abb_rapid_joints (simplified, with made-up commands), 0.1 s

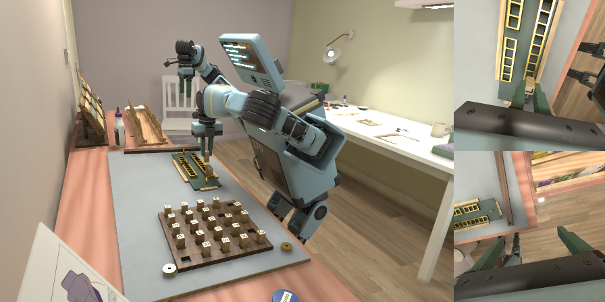R joints 168 62 -104 105 -55 116 -132, 365 -350 1257, 0 0 -100, 0 -100 0, 110. L joints 143 22 -99 111 -64 83 -5, 390 46 1091, 0 0 -100, -100 1 0, 16. Torso joints 436. Base. Camera 761 1087 1509, -38 -86 -35, -92 39 4
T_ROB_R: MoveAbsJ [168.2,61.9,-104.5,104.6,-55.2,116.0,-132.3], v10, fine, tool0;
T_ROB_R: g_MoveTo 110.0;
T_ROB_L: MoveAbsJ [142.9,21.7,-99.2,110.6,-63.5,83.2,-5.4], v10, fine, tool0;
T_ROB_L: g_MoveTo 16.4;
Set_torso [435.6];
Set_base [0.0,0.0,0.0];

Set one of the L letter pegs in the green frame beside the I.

T_ROB_R: MoveAbsJ [168.2,61.9,-104.5,104.6,-55.2,116.0,-132.4], v10, fine, tool0;
T_ROB_L: MoveAbsJ [141.5,21.7,-100.2,111.7,-65.4,81.7,-4.6], v150, fine, tool0;
T_ROB_L: g_MoveTo 0.4;
Set_base [-0.1,0.2,0.0];
